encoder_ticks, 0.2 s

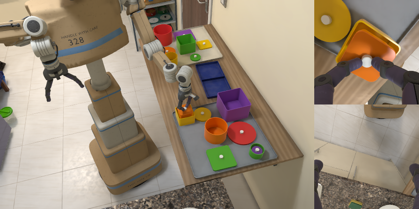R joints 127 27 -103 109 -84 32 80, 352 -209 1317, 0 0 -100, 0 100 0, 126, tips 0 -74 146, 0 74 147. L joints 35 2 -5 61 40 -98 73, 473 314 1001, 0 0 -100, 33 -94 0, 12, tips 0 15 145, 0 -14 145. Torso joints 744. Base. Camera 1282 -192 2095, -62 26 -74, 48 87 -9
3495,2360,875,3294,1097,2415,2959,126,0,-74,146,0,74,147,2451,2067,1985,2739,2498,938,2884,12,0,15,145,0,-14,145,744,0,0,2048

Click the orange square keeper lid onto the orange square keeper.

3495,2360,875,3294,1097,2415,2959,126,0,-74,146,0,74,147,2452,2047,2025,2691,2480,1000,2879,0,0,6,141,0,0,140,744,0,0,2048
